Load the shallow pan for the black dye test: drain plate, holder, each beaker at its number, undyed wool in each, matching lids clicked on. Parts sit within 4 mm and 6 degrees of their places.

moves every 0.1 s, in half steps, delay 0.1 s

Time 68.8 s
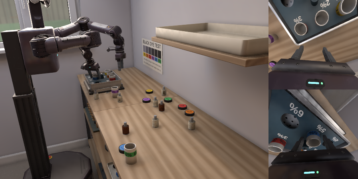C519 R416623691515594531410500543068e433537604 L468608690500600499519501598068e400520715

R497482499
R499452498
R509438487500504500500
R525444469502514499500
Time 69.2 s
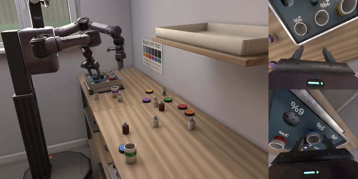C519 R416620691515594531410500543068e434535604 L468608690500600499519501598068e400520715

R547454448502520499500
R563466430502524499500e525482434
R570476422502526499500e523484426
R573484419502526499500e520492423
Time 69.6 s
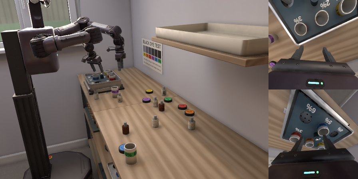C519 R426608681520593529417500556068e438530593 L468608690500600499519501598068e400519715

R572486417499524498500e515496423
R572488417499524498500e511496418
R572492417502526499500e506496421
R571494415502528499500e501496420
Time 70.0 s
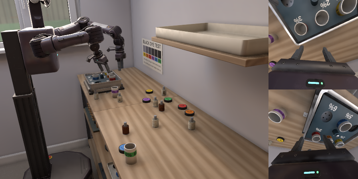C519 R443605663526593526429500571068e442528575 L468608690500600499519501598068e400519715

R569492416501526497500e494482430
R567494415501526497500e490480434
R565496411501528497500e488494431
R562496410499528498500e487504433
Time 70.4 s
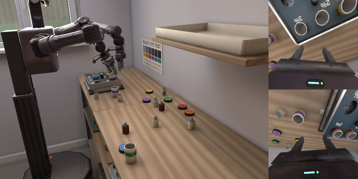C519 R459603644532592521446500584068e440524558 L468608689500600499519501598068e400519715

R562496408499526498500e484506437 L495498480
R559498407501526497500e482506440 L490500450500498496500
R555498404501528497500 L486500421501498493500
R551498404499528498500 L484500402499500492500
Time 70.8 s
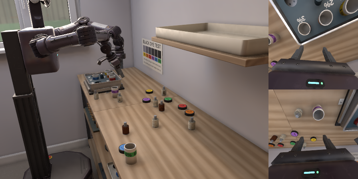C519 R474603623537592514464500593068e437525542 L467608684501600499519500598068e400519714

R547500401499528498500 L482504392499500492500
R547502400501528497500e476508452 L482508392499500492500e523508459
R542500400501528497500e474504457 L482510394499500492500e524506452
R539500399499530498500 L483510396499500492500e524510447
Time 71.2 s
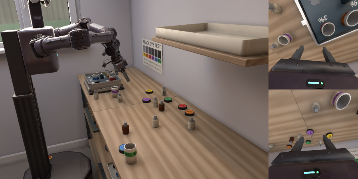C519 R485603601540591506485499599068e431527529 L464609661508600499519500598068e404521708

R534500397498530496500 L483514396499500492500e524516443
R530502396498528496500 L484522397499500492500e525522438
R525502396499528498500 L485530414497500493500e520524447
R523502395499528498500 L488536440497500493500e514522458
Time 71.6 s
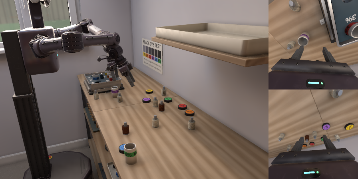C519 R494604578542591497508500600068e424529520 L461613637514599498518499598068e409524696

R518502395498528496500 L492530468e508518474
R513502393498530496500 L496512491e505512487
R510502392499528498500
R507502394499528498500
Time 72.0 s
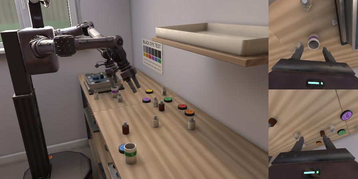C519 R499605553542590487530500595068e417531512 L459619628517599497518500598068e411527690

R501506392497528499500
R499506391497528499500
R497504392498528496500 L498498501
R493504393498528496500
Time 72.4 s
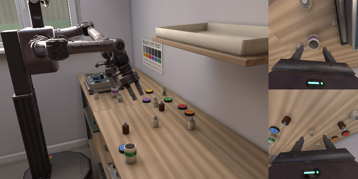C519 R500607529538590478550500587068e410534507 L459619628517599497518500598068e411527690

R489506393497526499500 L496498502
R486506392497526499500
R484506393498526496500
R482506394498526496500
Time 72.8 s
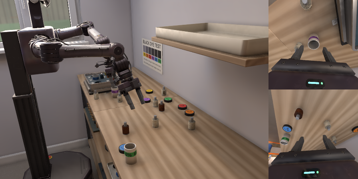C519 R498609504534589469567500574068e405536503 L459619628517599497518500598068e411527690

R480508393497526499500
R481508395497526499500
R479508395497526499500
R477510396497526499500
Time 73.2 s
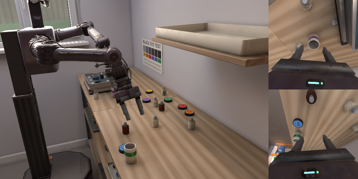C519 R495611483529588463579500561068e402538501 L459619628517599497518500598068e411527690

R477512396497526499500
R478514398497526499500e533498520 Le500502496
R482518412498522496500e541498523
R489518432498518496500e546506528
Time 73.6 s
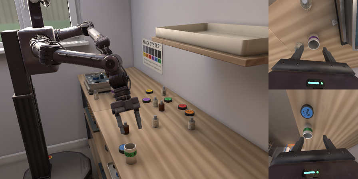C519 R490615456520588456591501542068e405538503 L459619628517599497518500598068e411527690

R492514458497512499500e540512526
Re524510518
hold
R495496504
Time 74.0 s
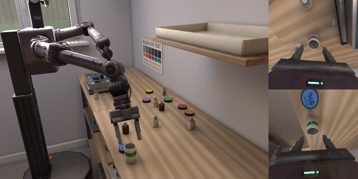C519 R489618445517587453594500533068e411539507 L460619628517599497518500598068e411527691

R495498502
hold
R495498504
R494498507 L497500503
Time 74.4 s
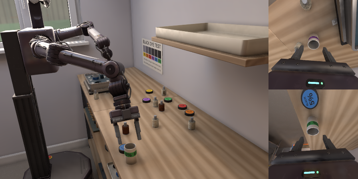C519 R489618445517587453594500533068e411539507 L459619628517599497518500598068e411527691

R493496508 L498500505
R494496505
hold
hold
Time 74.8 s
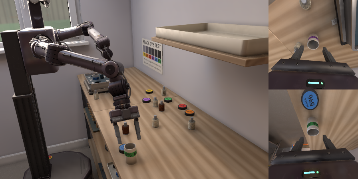C519 R489618446517587453594500533068e410539506 L460619629517599497518500598068e411527691

L496512502
L496528502
L496542502499500498500
L498546501
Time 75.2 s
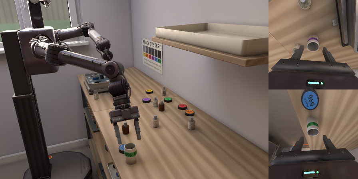C519 R489619446517587453594500533068e410539506 L460623629517599497518500598068e411529691

L498534501
L496518502
hold
hold
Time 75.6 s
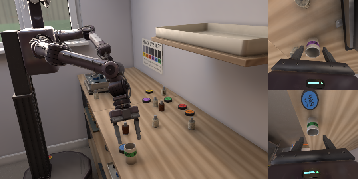C519 R489619446517587453594500533068e410539506 L460630629517598497518500598068e412534690

hold
hold
L498498501500500500477
hold
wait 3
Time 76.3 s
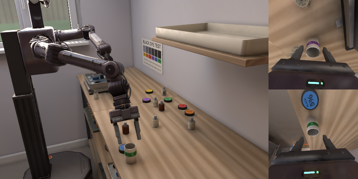C519 R489619446517587453594500533068e410539506 L460630629517598497518500598062e412534690

hold
L496498502
L496488502
L495472504500500500497e498478496
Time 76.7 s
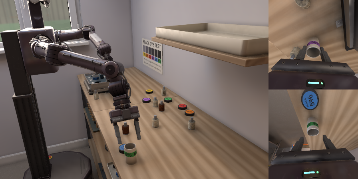C519 R489619446517587453594500533068e410539506 L459630629517598497518500598048e412534690

L491446513500498500500e495466509
L483424525500496500500e489458525
L471420546500494500500
L459428565500492500500
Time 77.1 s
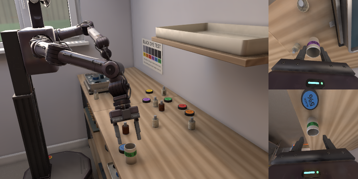C519 R489619446517587453594500533068e410539506 L457617632517598497516500599047e410526694

L453440576500492500500
L450452582500494500500e455458571
L447460586500494500500e447454568
L446466588501492502500e443472572
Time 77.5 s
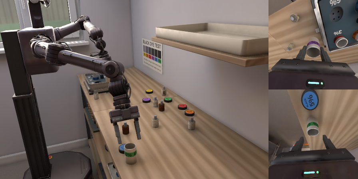C519 R489618446517587453594500533068e410539506 L447605650518598498511500599047e401518711

L445474591501492502500e439488574
L443480592500494500500e429490572
L443486592500494500500e421482562
L443490592501492502500e418488557
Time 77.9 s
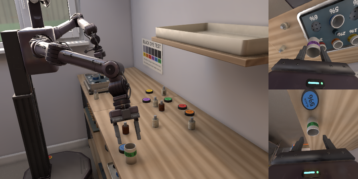C519 R489619446517587453594500533068e411539507 L435599670518598499506500600047e386513729

L443494592501492502500e416508558
L444500594500492500500e412522553
L444506594500492500500
L443512592501494502500
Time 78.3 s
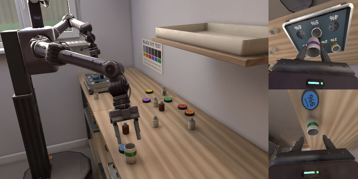C519 R489619446517587453594500533068e411539507 L423599690518598500499500600047e365514742

L446526588501494502500
L451538580500492500500
L463548559502494499500
L477550537502496499500
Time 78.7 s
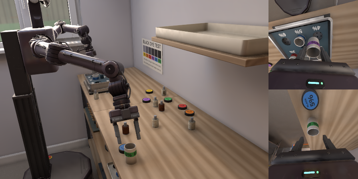C519 R489618446517587453594500533068e411539507 L412606708518598501494501600047e343526751

L490534516
L496514506
hold
L498500501500498500500
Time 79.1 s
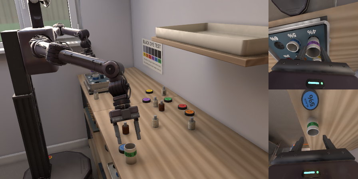C519 R489619446517587453594500533068e411539507 L410612711518598501493500600047e338531752

hold
L498498501500500500500
R496500502
R498510501500502500500 L496502500
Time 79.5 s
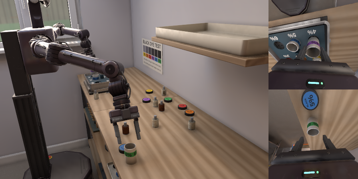C519 R489619446517587453594500533068e411539507 L410612711517598502493500600047e338531751

R500524500 L494508501
R500540500 L496520502
R496546502 L498530501
R496534502 L496538502
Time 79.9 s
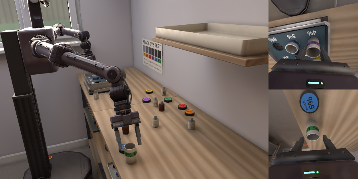C519 R489626445516587453595500532068e414542509 L410615711517598502492500600047e338531752

R496516502 L496540502
R496502502 L496530502
L498516501
hold
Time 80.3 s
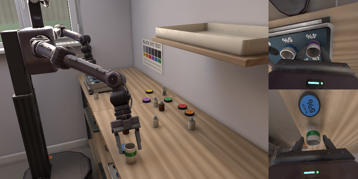C519 R489630445516587453595500532068e415544510 L409623711517598502492500600047e340533752

hold
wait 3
R496494502
hold
hold
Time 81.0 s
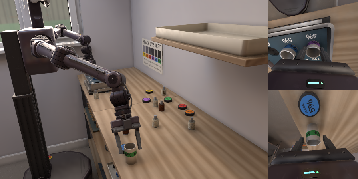C519 R489629445516587453595500532068e415544510 L410623711517598502493500600047e340533752

hold
R498498501500500500477 L496500502500500500521
hold
hold
hold
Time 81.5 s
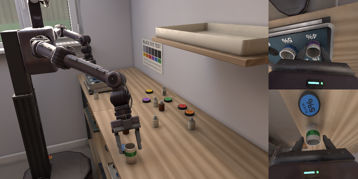C519 R489629445516587453595500532067e415545510 L410623711517598502493500600047e340533752

hold
hold
R496490502
R496478502
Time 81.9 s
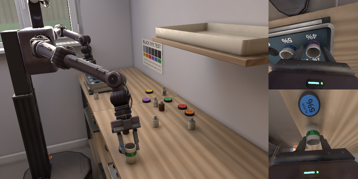C519 R489629445516587453595500532047e415545510 L409623711517598502493500600068e340533752

R500470520500494500500
R505464550498484501500
R512464576497476499500
R517470595499472498500
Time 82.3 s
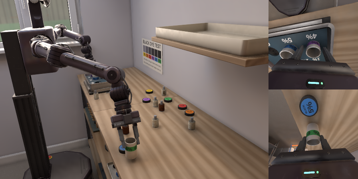C519 R490624450519587454592500538047e410541506 L410623711517598502493500600068e340533752

R521476605500470500500
R525478607501468502500
R526482609501468502500
R523482608502470499500
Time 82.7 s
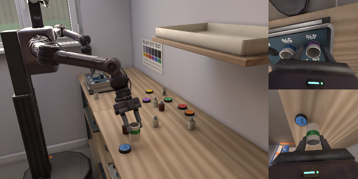C519 R495619473529586459581501558047e403539502 L409623711517598502493500600068e340533752

R519482610502468499500
R517484609500468500500
R517486611500468500500e518492511
R514486612500468500500e521486512
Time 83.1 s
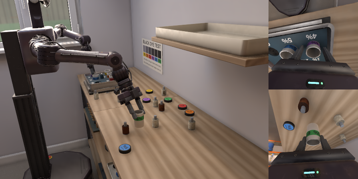C519 R500615497538587467565500576047e403539502 L409623711517598502493500600068e340533752

R511484611502468499500
R507486611502466499500
R502486611500466500500
R498486611500466500500
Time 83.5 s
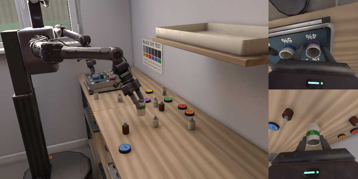C519 R503613519544586477546500589047e406537504 L410623711517598502493500600068e340533752

R494486613500466500500
R490488612500466500500
R485488612502466499500e529490520
R480490610503464501500e527486521
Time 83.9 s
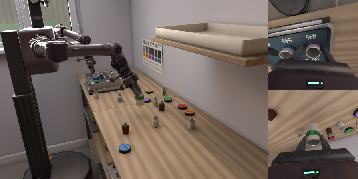C519 R502610547549586490518501598047e411536507 L409623711517598502493500600068e340533752

R475488608500464500500
R470490608500466500500
R465490606500466500500
R460490606500464500500
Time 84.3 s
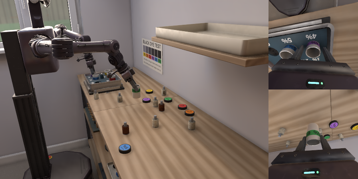C519 R497608572550587504491500600047e417534512 L409623711517598502493500600068e340533752

R455490604500464500500e528490529
R452490601503466501500e530486532
R447492597503466501500e527490531 L497482499
R442494595500466500500e529494535 L497452499
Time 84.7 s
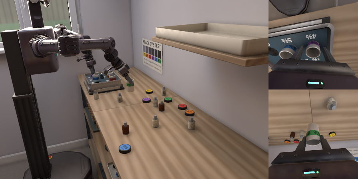C519 R488606595547587518465500593047e422532517 L409623711517598502493500600068e340533752

R437492594500466500500e532494541 L508436494
R434492592500466500500e530492541 L525442487499502503500
R433496590502466499500e528492542 L548454476500502504500
R432498588502468499500 L574466469500502504500
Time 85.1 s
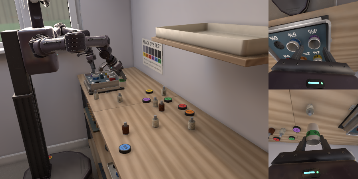C519 R476605614541587528444500583047e429530526 L411613711518598501493500600068e342529751

R431496584501468502500 L589476464501504506500
R425496582501468502500 L593482464501504506500
R423496581500468500500e527494558 L592486460500504504500
R419498579500468500500e525492564 L588490456499504503500
